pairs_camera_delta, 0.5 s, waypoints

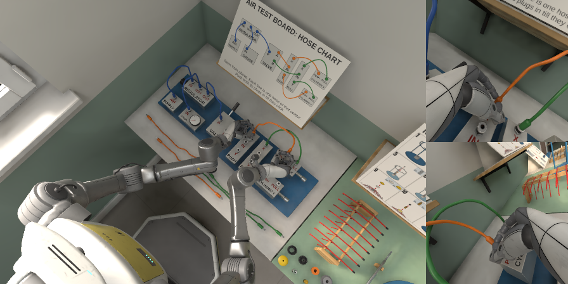R 300 45 1230, 42 -62 66, 89 43 -16, 0, tips 19 46 122, 20 60 123, 7 47 74, -11 43 65. L 177 -38 1304, 90 19 39, -6 94 -34, 1, tips 18 -41 122, 18 -68 123, 7 -49 68, -11 -47 60. Base. Camera 2036, -7 -31 -95

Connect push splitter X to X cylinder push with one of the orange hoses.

R: position x=+0 y=+0 z=+0 thumb thumb_x=+2 thumb_y=+10 thumb_z=-4 index index_x=+2 index_y=-10 index_z=-6 middle middle_x=+0 middle_y=+1 middle_z=-3 ring ring_x=+0 ring_y=+2 ring_z=-3 | L: position x=+4 y=-4 z=+0 rotation rx=-0.7 ry=-3.3 rz=+1.1 grip=+7 thumb thumb_x=-1 thumb_y=+5 thumb_z=+0 index index_x=-1 index_y=-2 index_z=+0 middle middle_x=+0 middle_y=+0 middle_z=+1 ring ring_x=+0 ring_y=+0 ring_z=+1 | base forward=+0 left=+0 turn_left=+0.0
